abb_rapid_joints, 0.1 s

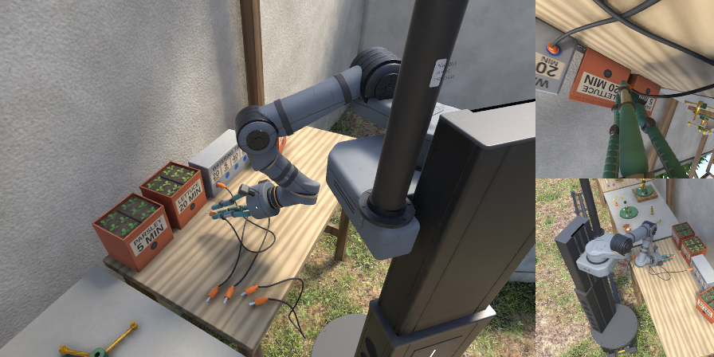R joints -18 -65 102 117 63 -125 169, 348 438 879, 41 80 -44, -52 -19 -83, 18. Torso joints 930. Base. Camera -386 442 1590, 75 -17 -63, -26 -97 -4
MoveAbsJ [-18.5,-65.3,102.3,116.8,63.3,-125.2,169.5], vmax, fine, tool0;
g_MoveTo 18.5;
Set_torso [930.4];
Set_base [0.0,0.0,0.0];

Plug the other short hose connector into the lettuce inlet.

MoveAbsJ [-20.2,-58.7,102.3,112.0,57.4,-118.2,164.5], vmax, fine, tool0;
g_MoveTo 7.5;
Set_torso [929.4];
Set_base [-0.1,0.1,0.0];
